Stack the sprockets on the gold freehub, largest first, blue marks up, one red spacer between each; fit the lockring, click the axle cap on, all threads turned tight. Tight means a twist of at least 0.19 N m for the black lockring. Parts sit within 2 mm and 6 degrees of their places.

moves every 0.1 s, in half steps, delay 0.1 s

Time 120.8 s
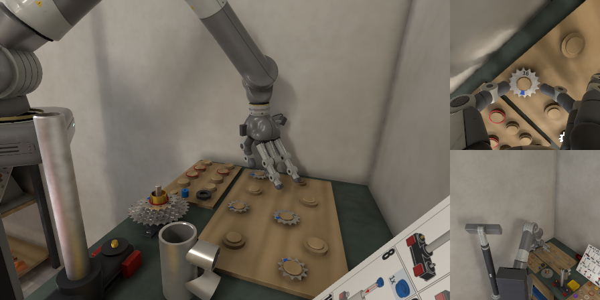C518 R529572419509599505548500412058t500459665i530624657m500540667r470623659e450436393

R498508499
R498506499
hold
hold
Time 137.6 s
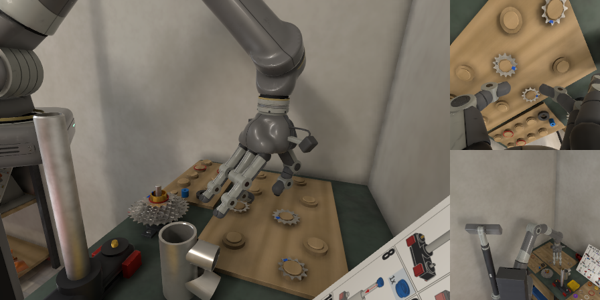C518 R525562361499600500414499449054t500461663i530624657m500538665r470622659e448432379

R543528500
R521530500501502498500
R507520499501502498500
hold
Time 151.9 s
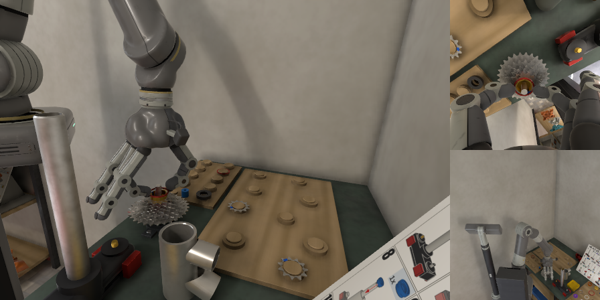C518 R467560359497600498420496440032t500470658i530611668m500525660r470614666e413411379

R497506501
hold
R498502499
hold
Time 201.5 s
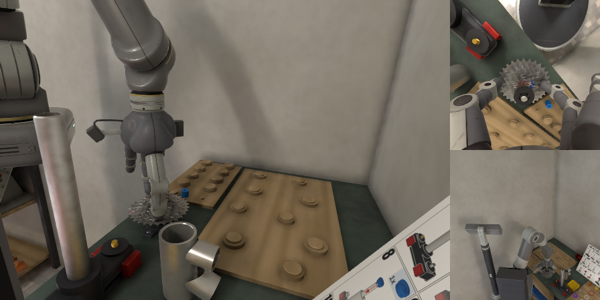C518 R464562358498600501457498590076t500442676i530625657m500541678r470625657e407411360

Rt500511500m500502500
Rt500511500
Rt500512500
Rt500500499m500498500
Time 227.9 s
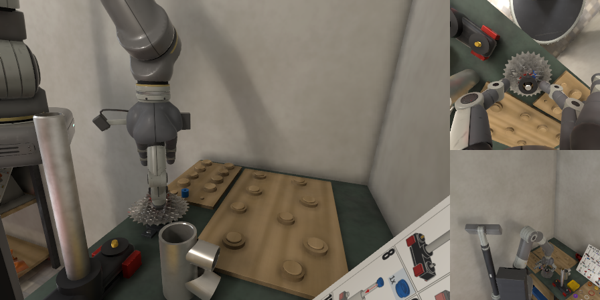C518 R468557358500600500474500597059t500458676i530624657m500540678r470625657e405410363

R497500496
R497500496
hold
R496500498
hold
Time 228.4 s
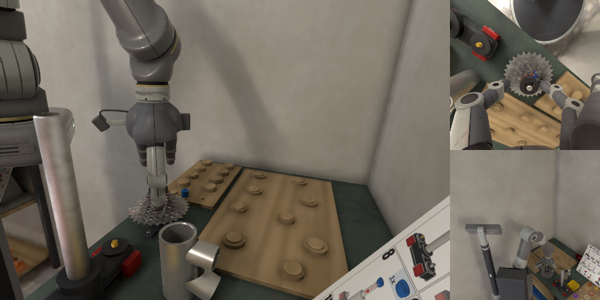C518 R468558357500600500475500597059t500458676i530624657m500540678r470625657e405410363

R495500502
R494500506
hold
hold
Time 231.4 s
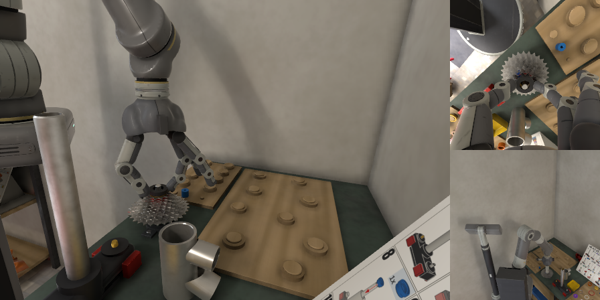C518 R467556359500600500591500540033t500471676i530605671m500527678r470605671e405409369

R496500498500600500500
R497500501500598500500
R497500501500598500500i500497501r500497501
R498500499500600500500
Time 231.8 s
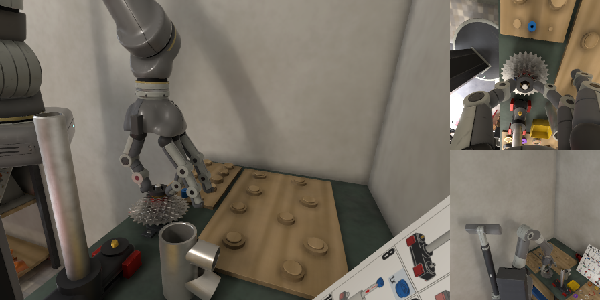C518 R467556359500600500594500466033t500471676i530597675m500527678r470597675e405409370

R498500499500600500500
R498500499500600500500
R498500499500600500500
R498500499498598499500
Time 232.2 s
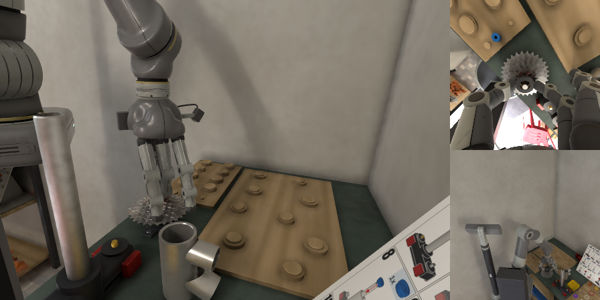C518 R467556359499600500543500410033t500471676i530595676m500527678r470595676e406409372

R498500499498600499500
R498500499501600498500
R498500499501598498500
R498500499500598500500
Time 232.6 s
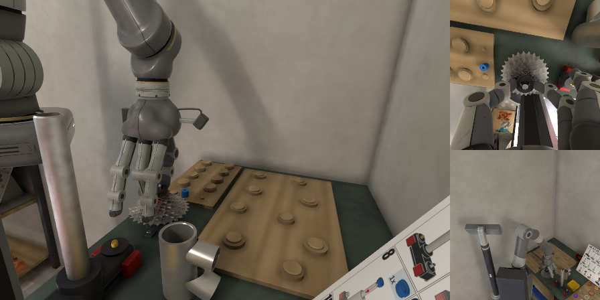C518 R467556359500600500469500405033t500471676i530595676m500527678r470595676e406409374

R498500499500600500500e512504504
R498500499500600500500
R496500498500600500500
R498500499500584500500
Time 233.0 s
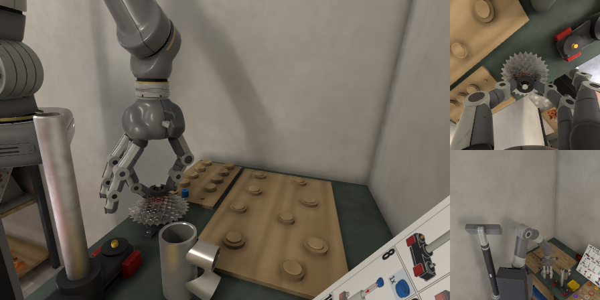C518 R467556359500600500412500453033t500471676i530595676m500527678r470595676e406409375

R498500499500564500500t500507498m500490497
R498500499500542500500t500503499m500495499
R498500499500520500500t500499500m500501500
R498500499500506500500t500498500m500502500
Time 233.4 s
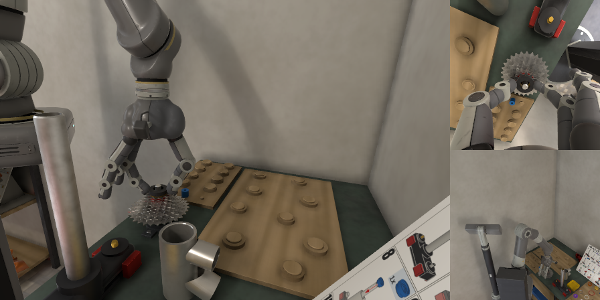C518 R467556359500600500400500503033t500471676i530595676m500528678r470595676e407409376

Rt500497500m500503500
Rt500496500m500503500
Ri500502499m500503500r500502499
Rt500497500i500515492r500515492
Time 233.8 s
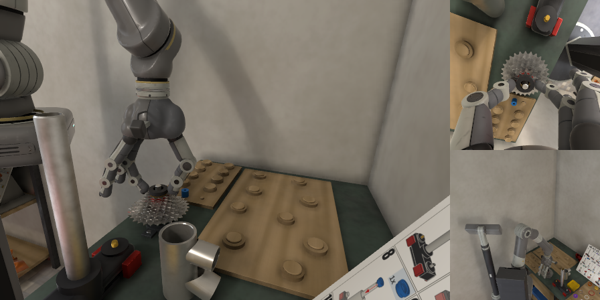C518 R467556359500600500400500505040t500468676i530595676m500531678r470595676e407409376

R496502498500484500500i500517491r500520489
R496502498500462500500i500516490r500519488
R498502499500436500500i500515489r500514490
R498502499500414500500i500513490r500510492
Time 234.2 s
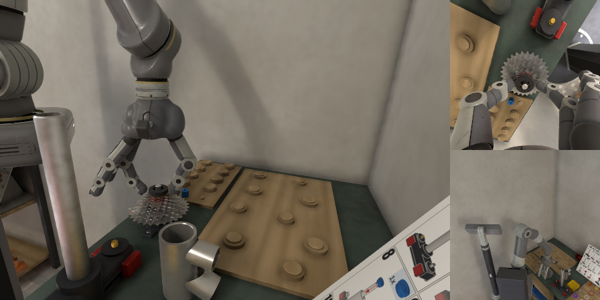C518 R467556359500600500400500491044t500465676i530611667m500533678r470613666e407409376

R498502499500404500500r500507494
R498500499500402500500
R498500499500402500500r500502498
R498502499501402498500i500501499
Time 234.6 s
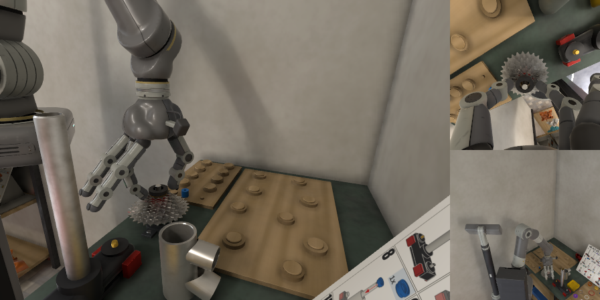C518 R467556359499600500430499429045t500465676i530623658m500533678r470623658e406409375

R498502499503402499500
R498500499500400500500
R498500499500402500500
R496502500500402500500e509504487
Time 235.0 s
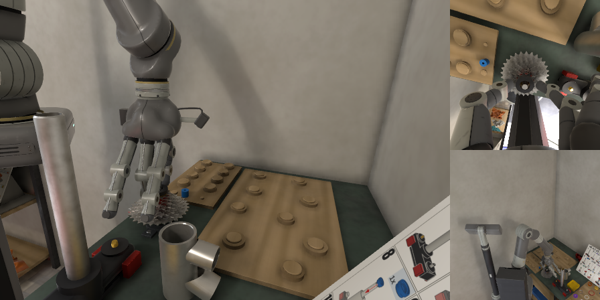C518 R467556359500600500499500400045t500465676i530624657m500533678r470624657e406409373

R498502499500402500500
R499500497500402500500
R498500499500402500500
R496502498500402500500
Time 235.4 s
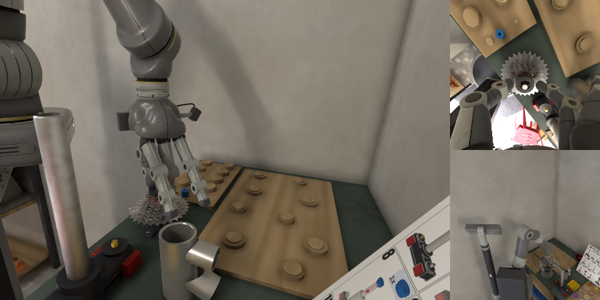C518 R467556359500600500568500427045t500465676i530624657m500533678r470624657e405409371

R496502498500400500500
R498500499500402500500
R498500499500402500500
R498502499502402501500
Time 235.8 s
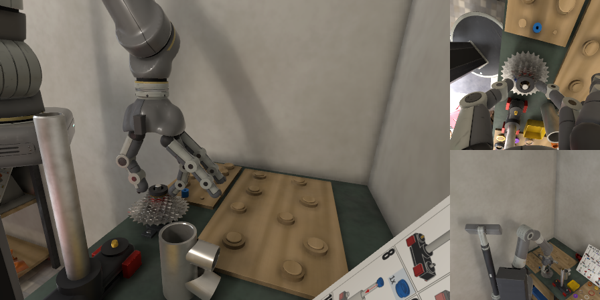C518 R467556359500600499600500494045t500465676i530624657m500533678r470624657e405409370

R498502499502402501500
R498500499500402500500
R496500498500400500500e507504483
R496502498500402500500
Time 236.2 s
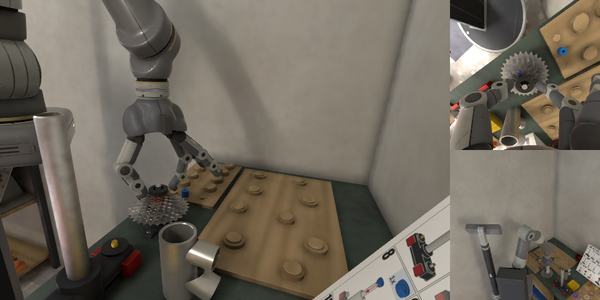C518 R467556359500600500576500565045t500465676i530624657m500533678r470624657e405409368

R499502497500402500500
R500500500500402500500
R498500499500402500500
R496500498500400500500
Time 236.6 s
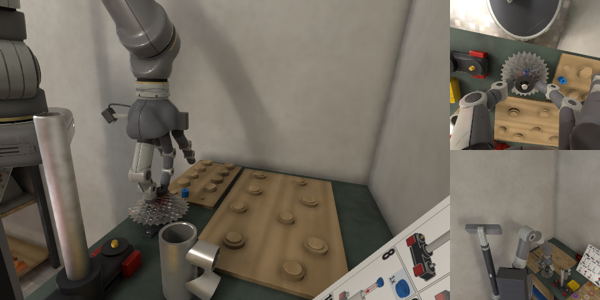C518 R467556359500600500510500600045t500465676i530624657m500533678r470624657e404410365

R498502499500398500500
R498502499500410500500t500505500m500495500
R498500499500430500500
R496500498500456500500t500505500m500495500
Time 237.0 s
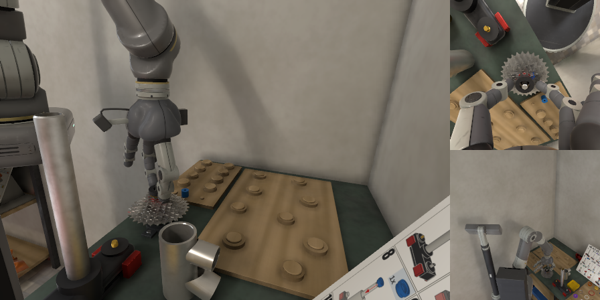C518 R467556359500600500439500580043t500466676i530624657m500532678r470624657e404410363

Rt500505500m500495500
R498500499501498498500t500502499m500496499
Rt500504499i500496504m500492498r500497503
R498500499500500500500t500507498i500493506m500488496r500494505
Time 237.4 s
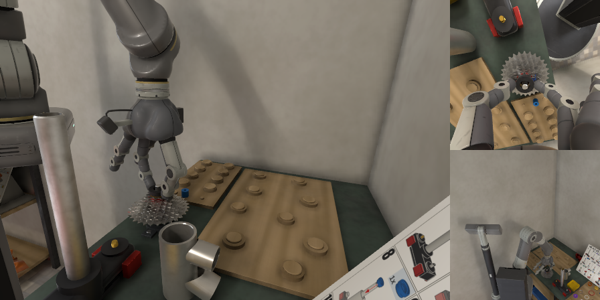C518 R467556359500600500425500566036t500469676i530624657m500528679r470624657e403410363

Ri500493506m500488496r500492506
Rt500509498i500492506m500487496r500492506
Ri500492506r500492506
Ri500492506r500492505
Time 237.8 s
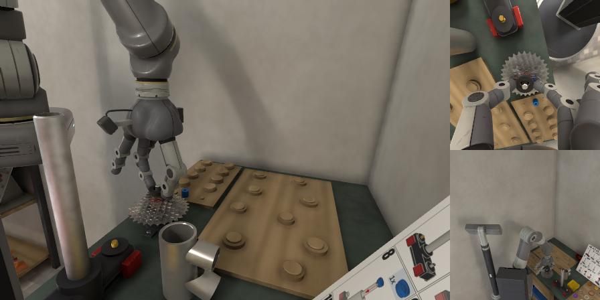C518 R467556359500600500425500566034t500470676i530617664m500527678r470617663e403410363

Ri500492505r500492505
Ri500492505r500492505
Ri500493504r500493504
Ri500493504r500493504
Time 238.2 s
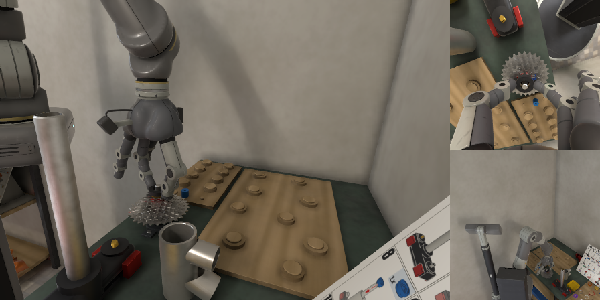C518 R467556359500600500425500566034t500470676i530607671m500527678r470607669e403410363

Rr500493504
R498500499500504500500
R498500499500522500500i500497501r500494503
R498500499500546500500
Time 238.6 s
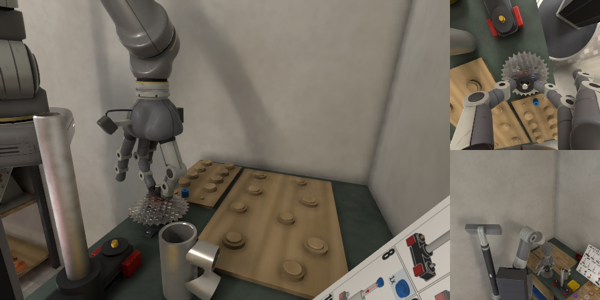C518 R467556359500600500426500567034t500470676i530600674m500527678r470599674e404410363

R498500499500572500500i500497501
R498500499500592500500i500496501
R498500499501600498500
R498500499501600498500
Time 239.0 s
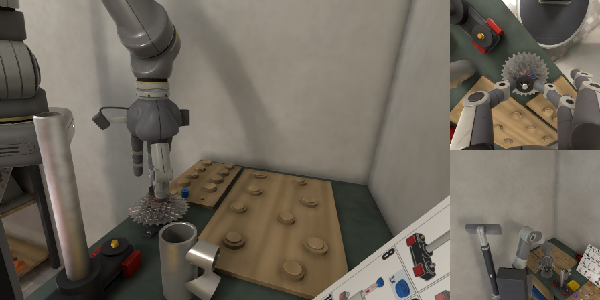C518 R467556359500600500468500595034t500470676i530596676m500527678r470595676e404410365

R498500499500600500500e512502499
R498500499500600500500
R498500499500598500500
R498500499500598500500
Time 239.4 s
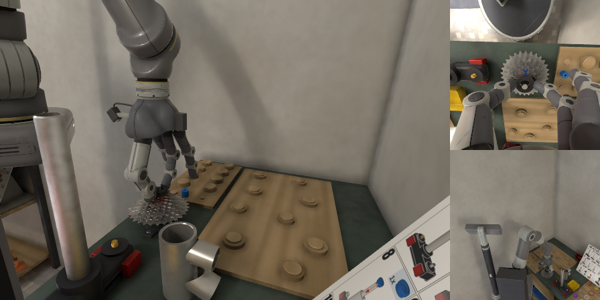C518 R467556359500600500544500590034t500470676i530594676m500527678r470595676e404410366

R498500499500598500500
R498500499501598498500
R498500499501598498500
R498500499500598500500
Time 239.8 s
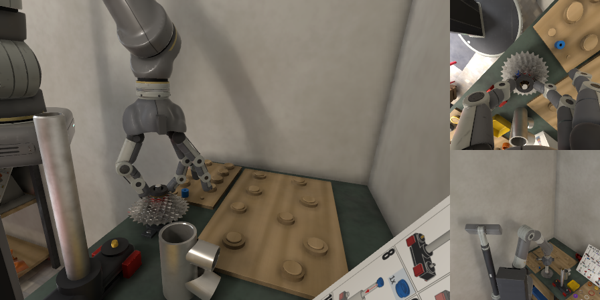C518 R467556359500600500594500535034t500470676i530594676m500527678r470595676e405409368

R498500499500598500500
R498500499500600500500
R498500499501598498500
R498500499501598498500
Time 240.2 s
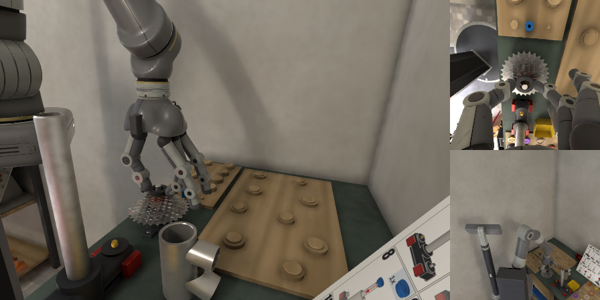C518 R467556359500600500592500461034t500470676i530594676m500527678r470595676e405409370

R498500499500598500500
R498500499500598500500
R498500499500598500500
R498500499500598500500
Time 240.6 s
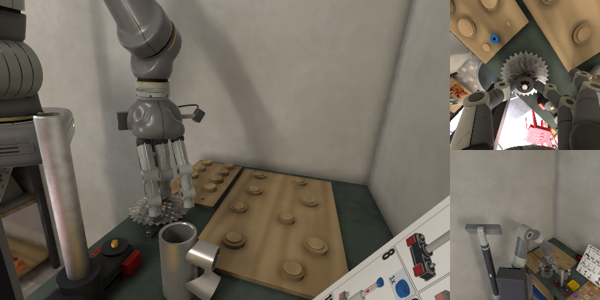C518 R467556359500600500540500408034t500470676i530594676m500527678r470595676e406409372

R498500499500598500500
R498500499498598499500e510502503
R498500499498598499500
R498500499500598500500
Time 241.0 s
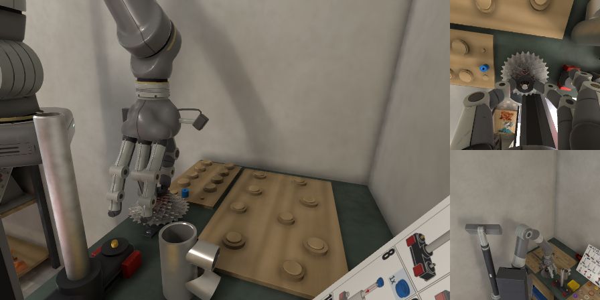C518 R467556359500600500466500406034t500470676i530594676m500527678r470595676e406409373

R498500499500600500500
R498500499500600500500
R498500499500596500500
R498500499500582500500
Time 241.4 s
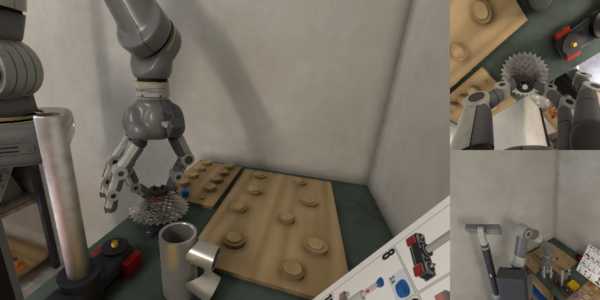C518 R467556359500600500410500456034t500470676i530594676m500527678r470595676e407409375

R498500499500562500500t500507498m500489497
R498500499500538500500t500503499m500495499
R498500499500518500500t500499500m500501500
Rt500498500m500502500
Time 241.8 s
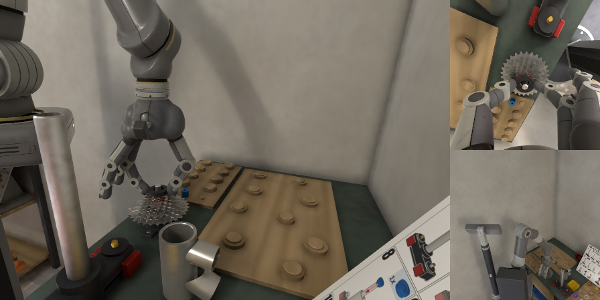C518 R467556359500600500400500503035t500470676i530594676m500528678r470595676e407409376

R498500499t500497500m500503500
Rt500496500m500503500
Ri500504498m500503500r500504498
Ri500515493r500515492
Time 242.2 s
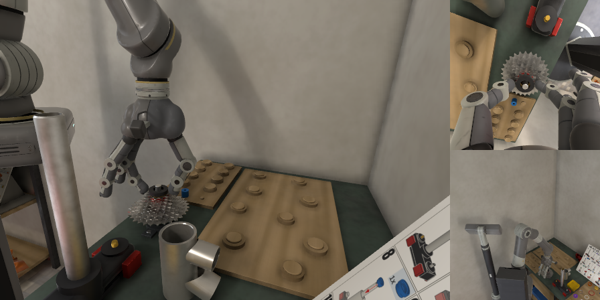C518 R467556359500600500400500505042t500466676i530594676m500532679r470595676e407409376

Ri500522488r500517491
Ri500519488r500516490
Ri500515489r500514490
Ri500510492r500512491
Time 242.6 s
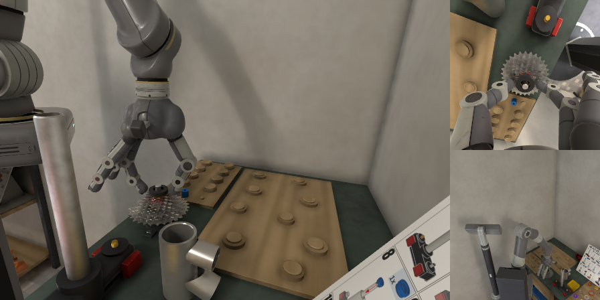C518 R467556359500600500400500505045t500465676i530616664m500533679r470613666e407409376

R498502499r500509493
hold
hold
R498502499500478500500i500501499
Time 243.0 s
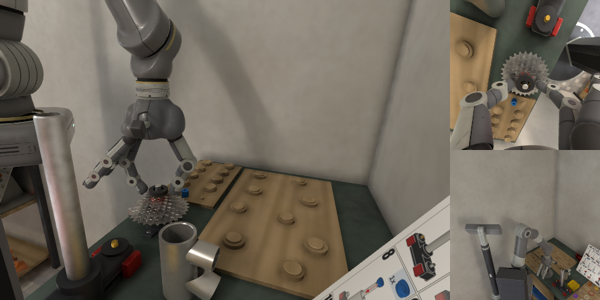C518 R467556359500600500400500505045t500465676i530624658m500533679r470624658e407409376

R498502499500452500500
R498502499500428500500
R496502498500408500500
R496502498500398500500
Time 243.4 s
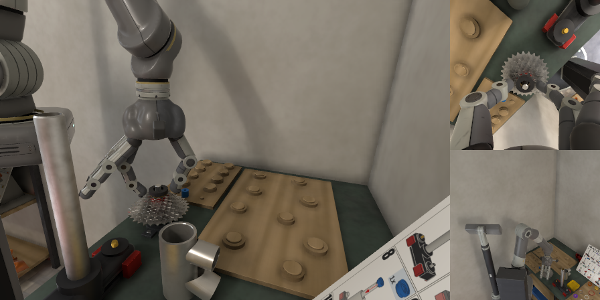C518 R467556359499600500407500463045t500465676i530624657m500533679r470624657e407409376

R498502499501398498500
R498500499501398498500
R498500499500398500500
R498502499500400500500e509504487
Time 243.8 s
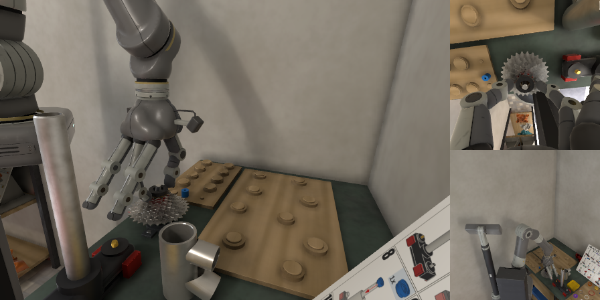C518 R467556359500600500461500408045t500465676i530624657m500533679r470624657e406409374

R498502499500402500500
R496500498500402500500
R498500499500402500500
R498502499500402500500
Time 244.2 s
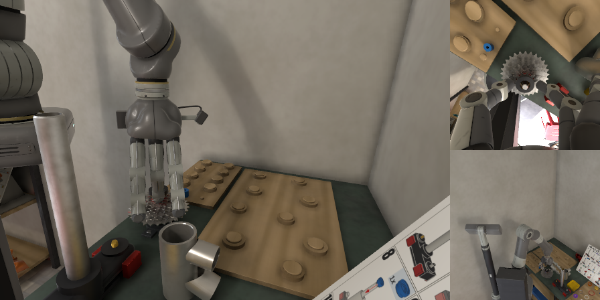C518 R467556359500600500536500407045t500465676i530624657m500533679r470624657e406409372

R498502499500404500500
R498500499500404500500
R498500499500402500500
R496502498502402501500
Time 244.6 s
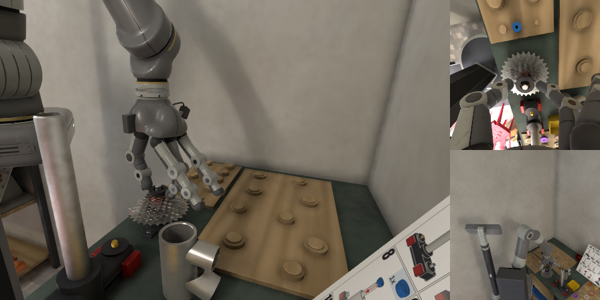C518 R467556359500600499590499456045t500465676i530624657m500533679r470624657e405409371

R496502498502404501500
R498500499500402500500
R498500499500402500500
R498502499500404500500e509504482
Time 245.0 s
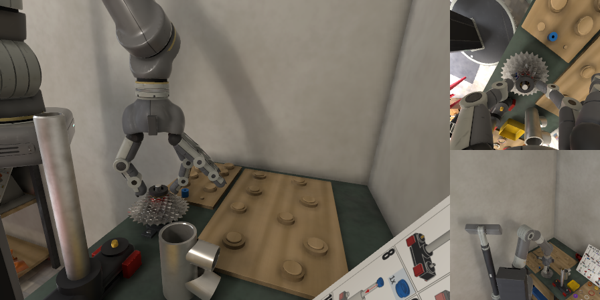C518 R467556359500600500595500531045t500465676i530624657m500533679r470624657e405409369

R499502497500404500500
R497502496500402500500
R498500499500400500500
R498500499500398500500
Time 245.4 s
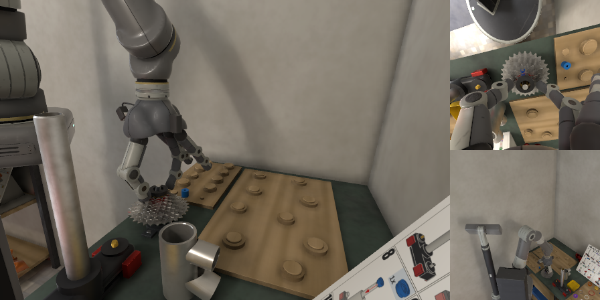C518 R467557359500600500548500588045t500465676i530624657m500533679r470624657e405410366

R498500499500398500500
R498502499500398500500
R496502498500398500500
R496500498500406500500t500506500m500494500
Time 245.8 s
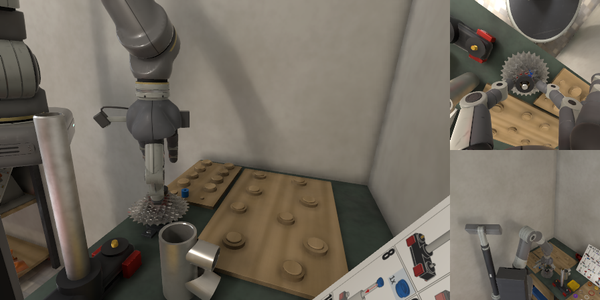C518 R467557359500600500471500596045t500465676i530624657m500533679r470624657e404410364

R498500499502426501500
R498500499500452500500t500506500m500493500
R498500499500478500500t500502499m500497499
Rt500504498i500498502m500492497r500498502
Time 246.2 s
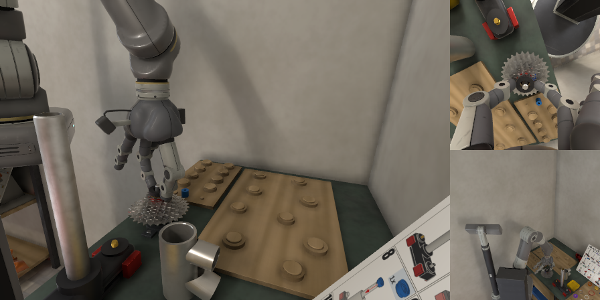C518 R467557359500600500430500571035t500470676i530624657m500528679r470624657e404410362

Rt500507498i500493506m500488496r500493506
Rt500508498i500493506m500488496
R498500499501508498500t500508498i500492506r500492506
R498500499501528498500i500492506m500488497r500492506
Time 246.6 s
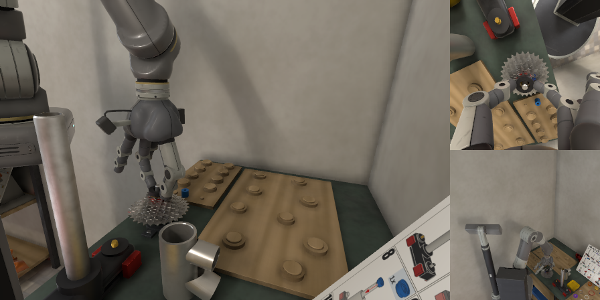C518 R467557359500600500430500571033t500470676i530618662m500527678r470618663e404410362

R498500499500554500500i500492506r500492506
R498500499500580500500i500492505r500492505
R498500499500596500500i500492505r500492505
R498502499500602500500i500492505r500493504
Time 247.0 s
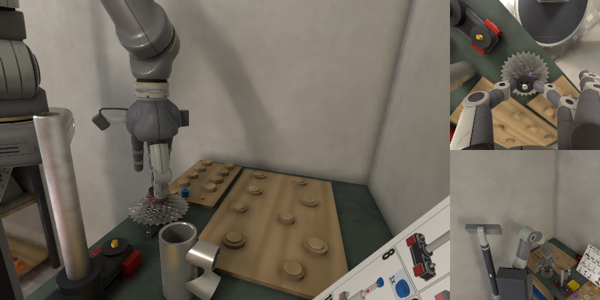C518 R467557359500600500471500596033t500471676i530608669m500527678r470608670e404410364

R498500499500602500500i500492505r500493504e511502501
R496500498500602500500
R496502498500602500500r500495502
R498502499500602500500
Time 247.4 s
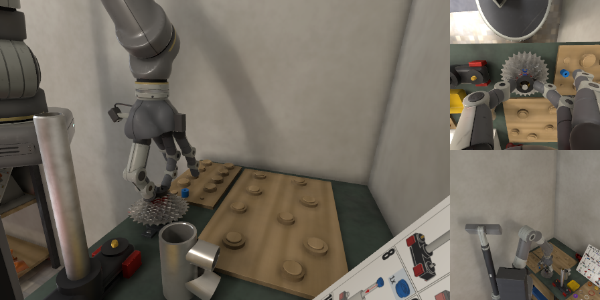C518 R467557359500600500547500588033t500471676i530600675m500527678r470601674e404410366

R498500499500602500500m500488496r500497501
R496500498500602500500r500496502
R498502499500602500500
R498502499500604500500
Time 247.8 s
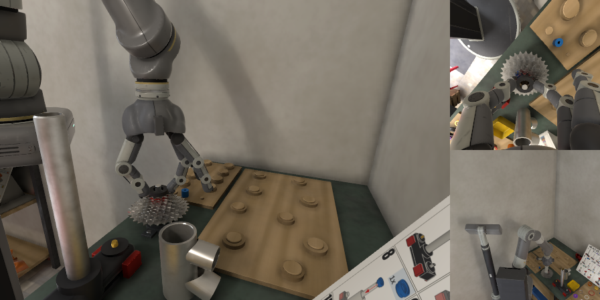C518 R467557359500600500596500529033t500471676i530599675m500527678r470596676e405409368

R496500498500602500500
R496500498500602500500
R497500501500602500500
R497502501500602500500
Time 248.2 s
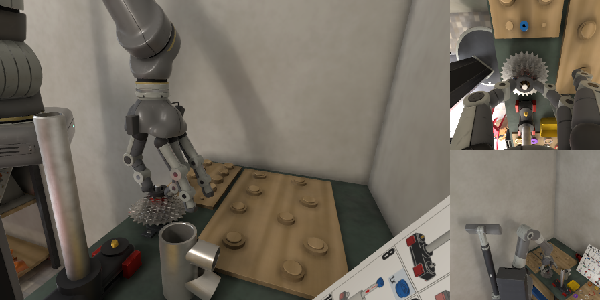C518 R467557359500600500588500452033t500471676i530599675m500527678r470594677e405409370

R498500499500602500500
R498500499500602500500
R497502501500602500500
R497500501500602500500
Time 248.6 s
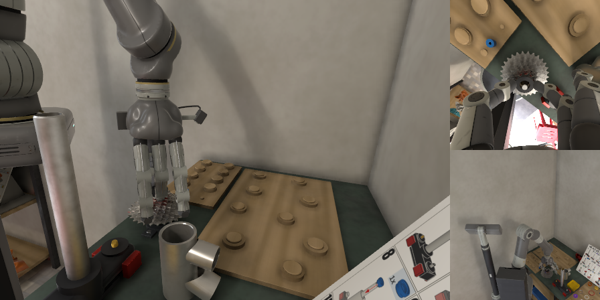C518 R467557359500600500528500404033t500471676i530599675m500527678r470594677e406409372

R498500499500602500500e511504501
R498502499500602500500
R498500499500602500500
R498502499500602500500
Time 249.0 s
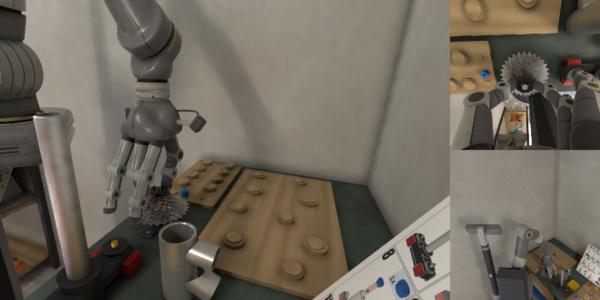C518 R467557359499600500452500412033t500471676i530599675m500527678r470594677e406410373

R498502499500604500500
R498500499500602500500
R498500499498594499500
R498502499498574499500
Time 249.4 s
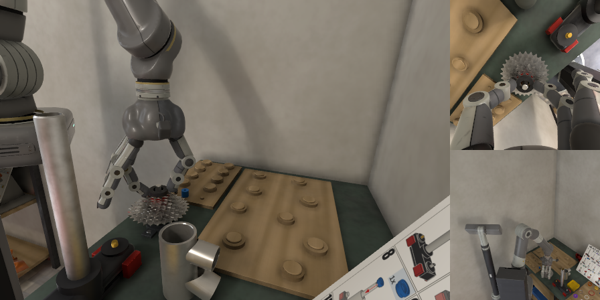C518 R467557359499600500404500472033t500471676i530599675m500527678r470594677e407410375

R498500499500550500500t500505499m500493498
R498500499500528500500t500501500m500499500
R498502499500512500500t500499500m500501500
Rt500497500m500502500
